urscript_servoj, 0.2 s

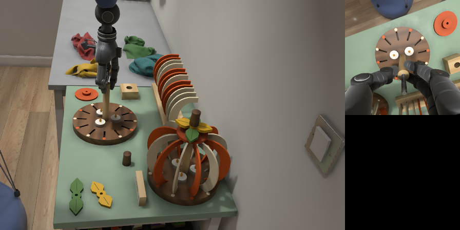R joints 108 29 -113 120 -70 6 111, 636 -80 177, 1 1 -100, 37 93 1, 9, tips 0 -18 176, 15 11 177, -15 15 178. Torso joints 690. Base. Camera 580 -1170 830, 23 79 -57, 97 -19 13
servoj([1.8874, 0.5046, -1.9808, 2.0972, -1.2132, 0.1021, 1.9367])
rq_move(240)
set_thumb([0.000, -0.018, 0.176])
set_index([0.015, 0.011, 0.177])
set_middle([-0.015, 0.015, 0.178])
set_torso([0.690])
set_base([0.000, 0.000, 0.0000])

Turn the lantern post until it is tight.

servoj([1.8817, 0.5031, -1.9777, 2.0928, -1.2162, 0.0995, 2.1003])
rq_move(255)
set_thumb([0.000, 0.007, 0.163])
set_index([0.015, -0.003, 0.170])
set_middle([-0.015, -0.005, 0.170])
set_base([0.000, 0.000, 0.0002])
